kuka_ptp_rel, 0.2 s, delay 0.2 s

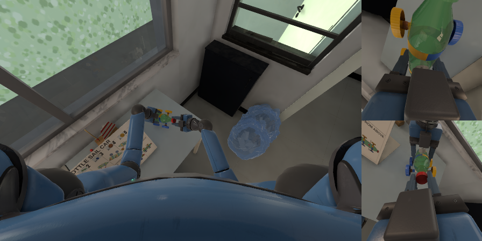R joints -16 -6 102 43 -56 -100, 490 31 214, 46 71 -54, 78 -4 62, 30. L joints 1 9 85 19 -74 -112, 565 150 128, 33 -32 -89, -87 25 -42, 61. Torso joints 794. Base. Camera 95 -1 941, 48 -1 -88, -2 -100 0

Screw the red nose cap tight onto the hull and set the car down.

R: PTP_REL {A1 -0.56, A2 0.58, A3 -1.15, A4 -0.09, A5 0.79, A6 0.03}
R: GRIP(25.8)
L: GRIP(58.7)
